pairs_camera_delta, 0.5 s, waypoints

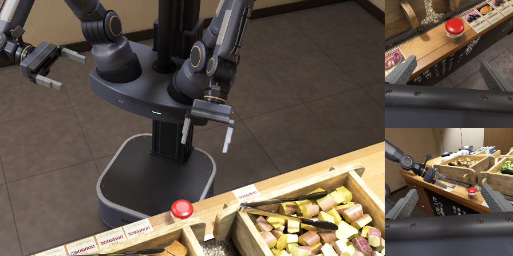R -332 -152 1317, 92 35 -17, -37 68 -64, 110. L 35 47 1380, -22 97 -8, -97 -21 15, 110. Camera 1135, 7 -72 -69

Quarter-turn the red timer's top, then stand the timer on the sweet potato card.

R: position x=+0 y=+1 z=+0 rotation rx=+0.0 ry=+0.0 rz=+0.0 | L: position x=-60 y=+117 z=-5 rotation rx=-19.0 ry=-13.0 rz=-7.2
